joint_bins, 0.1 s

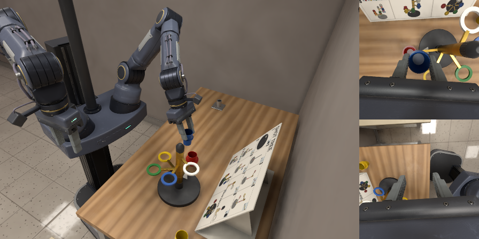R joints -48 13 -56 83 -9 87 68, 422 -299 359, -1 0 -100, -97 -25 0, 54. L joints -4 34 27 94 -54 57 58, 539 85 221, 37 3 -93, 7 -100 -1, 38. Torso joints 580. Base. Camera 956 -454 816, -51 60 -61, 75 66 2

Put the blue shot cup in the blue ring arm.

128 128 128 128 128 128 128 124 116 133 126 125 127 133 142 71 128 128 128 128
